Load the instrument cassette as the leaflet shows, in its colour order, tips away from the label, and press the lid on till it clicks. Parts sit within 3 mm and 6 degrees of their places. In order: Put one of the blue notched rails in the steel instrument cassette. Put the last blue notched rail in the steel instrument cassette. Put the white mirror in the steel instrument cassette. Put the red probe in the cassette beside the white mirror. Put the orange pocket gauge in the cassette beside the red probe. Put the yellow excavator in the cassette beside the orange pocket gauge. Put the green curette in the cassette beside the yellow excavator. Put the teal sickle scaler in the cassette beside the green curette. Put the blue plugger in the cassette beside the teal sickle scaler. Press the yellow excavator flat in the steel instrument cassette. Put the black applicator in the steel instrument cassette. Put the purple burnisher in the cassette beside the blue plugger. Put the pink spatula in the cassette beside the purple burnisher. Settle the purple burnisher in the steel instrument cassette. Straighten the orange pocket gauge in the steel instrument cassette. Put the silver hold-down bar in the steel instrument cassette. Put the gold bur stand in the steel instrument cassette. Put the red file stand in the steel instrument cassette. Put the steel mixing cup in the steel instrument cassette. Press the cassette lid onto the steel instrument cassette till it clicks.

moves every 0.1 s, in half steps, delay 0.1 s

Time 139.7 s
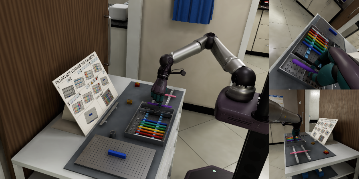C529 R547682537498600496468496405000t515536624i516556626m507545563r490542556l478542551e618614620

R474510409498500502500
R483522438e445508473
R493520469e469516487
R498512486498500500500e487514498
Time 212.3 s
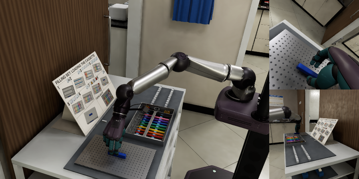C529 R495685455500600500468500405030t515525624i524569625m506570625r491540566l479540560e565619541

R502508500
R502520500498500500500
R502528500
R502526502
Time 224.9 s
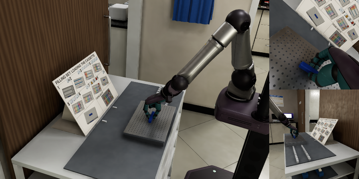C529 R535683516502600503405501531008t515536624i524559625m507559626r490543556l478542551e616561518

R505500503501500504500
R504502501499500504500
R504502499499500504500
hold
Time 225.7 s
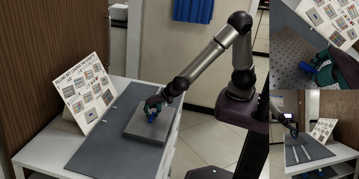C529 R535684516499600503405498531008t515536624i524559625m507559626r490543556l478542551e616562515

hold
R502502500
R502508500
R502510500
R504512499
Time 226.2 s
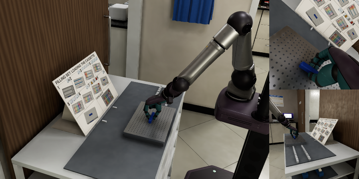C529 R535684516499600503405498531008t515535624i524559625m507558626r490543556l478542551e616563514

R504514499
R504516499
hold
R504514499
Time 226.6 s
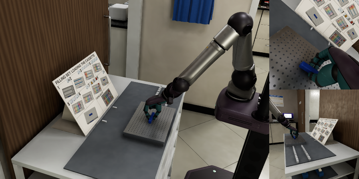C529 R535685516498600503405497531008t515536624i524559625m506558625r490543556l478542551e616563512

Rt503527488m499486493
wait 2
R504506499
R504500499
R502494500
R504490499
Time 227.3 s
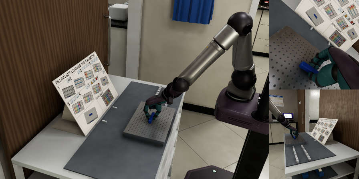C529 R535685516499600503405498531008t515536624i524559625m507559625r490543556l478542551e616563513

R504490499
hold
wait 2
R502494500t501514496i498494498m499492497
R502496500t500499500i500499500m500499500
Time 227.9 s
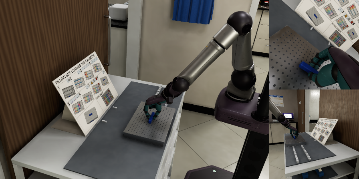C529 R535684516499600503405498531009t515536624i524559625m507559626r490543556l478542551e616562514

Rt500498500i500502500m500502500
R502496500t500496500i501504500m500504500
R504482499t500490500i500511500m500511499r500499502l500499501
R504464501t500478500i499519500m500518499r500497503l501497503
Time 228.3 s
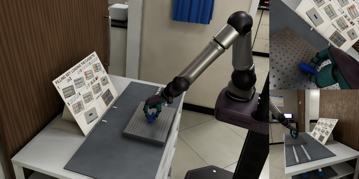C529 R535683516499600503405498531019t515530624i525564625m507564626r490543556l478542551e616562515

R505438503t500479500i499520500m500521499r500499505l501498506
R509418505m500514500r500499503l500499504
R519404505r499501505l500500502
R531400505498500498500r500499505l500500502
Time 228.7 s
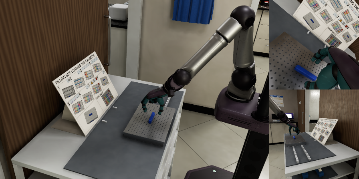C529 R536671516499600503405498531059t515510624i524584625m507584626r490541561l478540556e624556525

R546406506r500499505
R552418507496500499500
R548436508m499500500l500500502
R538456506498500498500
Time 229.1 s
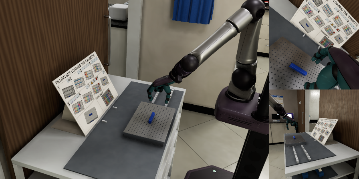C529 R544657517499600501405499531060t515509624i524584625m507584626r490540566l478540558e638551535

R523474504
Rl501500501
hold
hold
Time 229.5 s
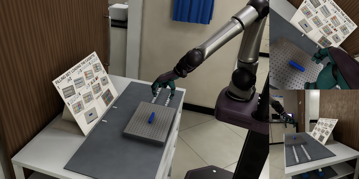C529 R546654517500600500405500531060t515509624i524584625m506584626r490540566l479540559e642551537

hold
hold
hold
hold
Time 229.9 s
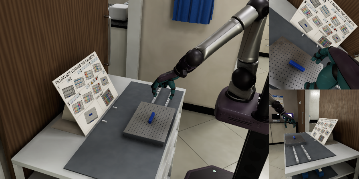C529 R546653518500600500405500531060t515509624i524584625m506584626r490540566l479540560e642551537

hold
hold
hold
hold
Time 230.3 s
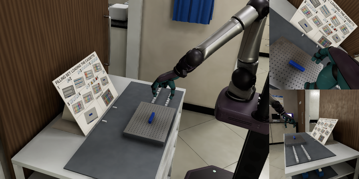C529 R546654518500600500405500531060t515509624i524584625m506584626r490540566l479540560e642551537

done
